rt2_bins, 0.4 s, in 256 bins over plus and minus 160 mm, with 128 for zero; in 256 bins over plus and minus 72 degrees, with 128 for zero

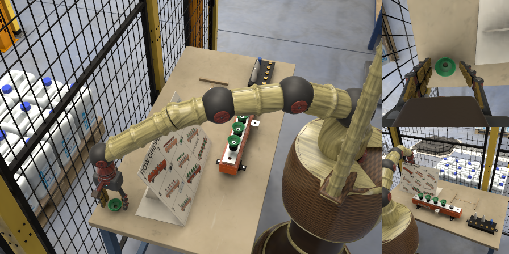R 620 576 854, 1 0 -100, -94 -34 -1, 71. Base. Camera -142 1054 2136, 44 -54 -72, -79 -61 -2

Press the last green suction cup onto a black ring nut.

0 128 128 128 128 128 128 181 128 128 128
